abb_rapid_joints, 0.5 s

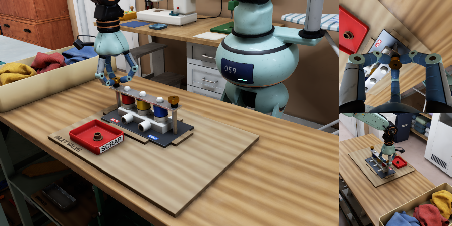R joints 7 41 76 1 55 161, 582 -76 111, 0 0 -100, -98 -20 0, 21, tips 0 -19 132, 16 8 132, -17 9 132. Torso joints 270. Base. Camera 1068 603 436, -64 -62 -46, -68 73 -4
MoveAbsJ [7.3,41.3,75.6,1.2,55.1,160.8], vmax, fine, tool0;
g_MoveTo 20.7;
Set_thumb [0.0,-18.6,131.7];
Set_index [15.8,8.1,132.2];
Set_middle [-16.5,8.9,131.6];
Set_torso [269.7];
Set_base [0.0,0.0,0.0];

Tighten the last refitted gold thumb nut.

MoveAbsJ [7.3,41.3,75.6,1.4,55.0,167.7], vmax, fine, tool0;
g_MoveTo 31.5;
Set_thumb [0.0,-24.2,132.0];
Set_index [20.5,10.5,132.8];
Set_middle [-21.2,11.5,132.3];
